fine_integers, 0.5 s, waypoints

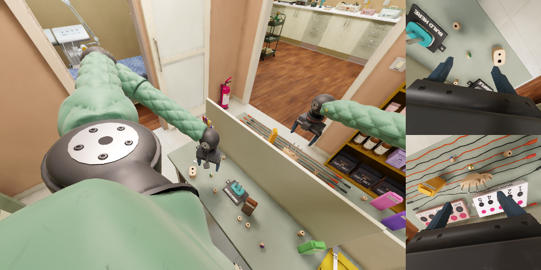R 874 221 1049, -1 0 -100, -9 -100 0, 98. L 405 419 967, 0 0 -100, -53 85 0, 84. Base. Head 53 46. Camera 113 75 1675, 41 55 -73, 80 -60 0
87409,22143,104901,31375,-1421,-106,9814,40461,41861,96708,-8564,30187,-33,8408,0,0,0,9244,8038

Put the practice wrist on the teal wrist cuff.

87572,22234,102699,31382,-1779,-43,9814,36096,49664,92563,-13482,28393,-60,8408,3,5,1,9227,8024
